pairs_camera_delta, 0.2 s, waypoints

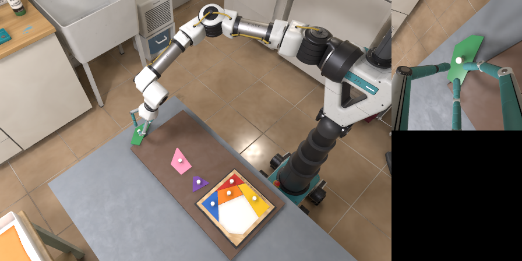R -258 -14 1361, -37 42 83, 83 54 10, 29, tips 0 -21 199, 18 10 200, -18 11 200. Base. Camera 1233, 0 -53 -85

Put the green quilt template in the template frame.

position x=-16 y=+0 z=+23 rotation rx=+0.0 ry=+1.8 rz=+3.6 grip=-1 thumb thumb_x=+0 thumb_y=+1 thumb_z=+0 index index_x=+0 index_y=+0 index_z=+0 middle middle_x=+0 middle_y=+0 middle_z=+0 | base forward=+0 left=+0 turn_left=+0.0
